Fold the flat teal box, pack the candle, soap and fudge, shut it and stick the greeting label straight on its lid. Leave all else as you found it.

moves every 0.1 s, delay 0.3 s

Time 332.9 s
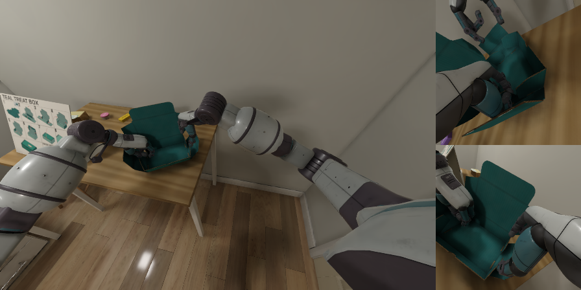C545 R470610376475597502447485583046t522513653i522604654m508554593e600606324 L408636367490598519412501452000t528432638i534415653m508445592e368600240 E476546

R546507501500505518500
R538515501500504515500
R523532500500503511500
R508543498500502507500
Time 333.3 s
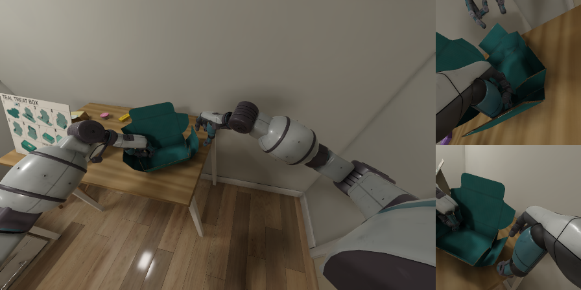C545 R490610376450587506460471587047t522512653i522604654m508554593e625604306 L408636367490598519412500452000t528432638i534414653m508445592e368600240 E476546

R499543498
R496530498500500501500
R497516500
hold
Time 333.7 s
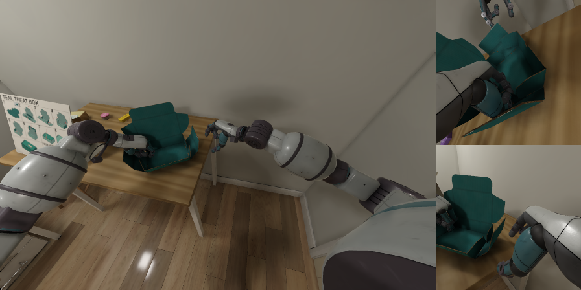C545 R493624375443582507464468588047t522512653i522604654m508554593e632608293 L408636367490598519412500452000t528432638i534414653m508445592e368600240 E476546

R499502501500500500500
hold
R499502500
R495501498
R490501496501500501500
R485500493502501502500
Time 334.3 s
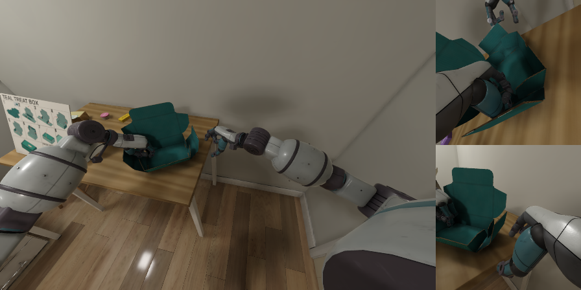C545 R492626375443582507464467587047t522512653i522604654m508554593e632610292 L408636367490598519412500452000t528432637i534414653m508445592e368600240 E476546

R482500491502501502500
R479500490502500503500
R479500490503499504500e485517494
R480500490504498507500e489516489
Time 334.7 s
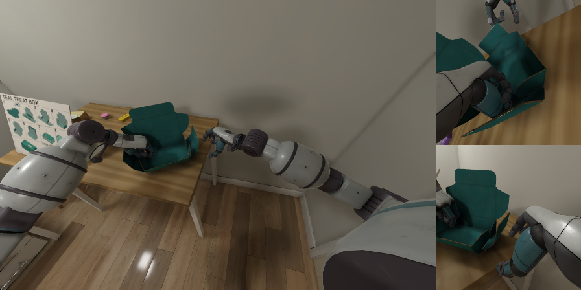C545 R488626372442581509465465587047t522512653i522604654m508554593e627615290 L408636367490598519412500452000t528432637i534414653m508445592e368600240 E476546

R480499491505497511500e491516485
R480500493505495514500
R479501494504493515500
R479502498501492515500
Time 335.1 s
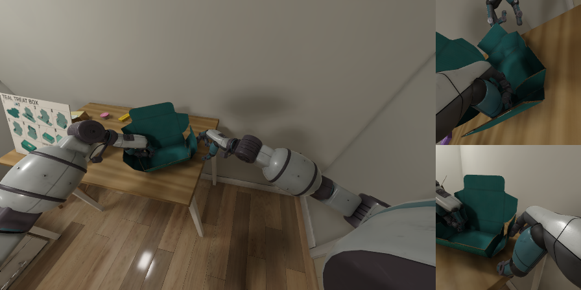C545 R479624368434574512467457584047t522512653i522604654m508554593e622622286 L408636367490598519412500452000t528432637i534414653m508445592e368600240 E476546

R478503502498492515500
R478504507494493513500
R479505510490493510500
R480506513487493508500
